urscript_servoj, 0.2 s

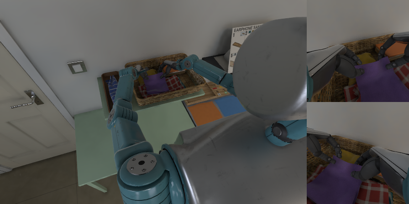R joints 53 13 -52 54 54 -42 36, 621 -53 410, -3 54 -84, 100 1 -3, 19, tips 15 30 124, 21 64 125, 4 64 125. L joints 51 5 -37 43 54 -41 23, 635 37 406, -2 -62 -79, -100 0 3, 15, tips 14 -32 124, 21 -62 125, 4 -62 125. Torso joints 607. Base. Camera -12 260 1095, 53 -24 -81, -33 -94 6
servoj([0.9199, 0.2346, -0.9050, 0.9454, 0.9447, -0.7257, 0.6318]) # right
rq_move(204) # right
set_thumb([0.015, 0.030, 0.124]) # right
set_index([0.021, 0.064, 0.125]) # right
set_middle([0.004, 0.064, 0.125]) # right
servoj([0.8889, 0.0909, -0.6452, 0.7591, 0.9396, -0.7165, 0.4008]) # left
rq_move(215) # left
set_thumb([0.014, -0.032, 0.124]) # left
set_index([0.021, -0.062, 0.125]) # left
set_middle([0.004, -0.062, 0.125]) # left
set_torso([0.607])
set_base([0.000, 0.000, 0.0000])

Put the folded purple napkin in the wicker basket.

servoj([0.9137, 0.2367, -0.9052, 0.9532, 0.9274, -0.7009, 0.6334]) # right
rq_move(191) # right
set_thumb([0.015, 0.028, 0.124]) # right
set_index([0.021, 0.066, 0.125]) # right
set_middle([0.004, 0.067, 0.125]) # right
servoj([0.8806, 0.0906, -0.6434, 0.7636, 0.9379, -0.6887, 0.3861]) # left
rq_move(199) # left
set_thumb([0.015, -0.030, 0.124]) # left
set_index([0.021, -0.064, 0.125]) # left
set_middle([0.004, -0.064, 0.125]) # left
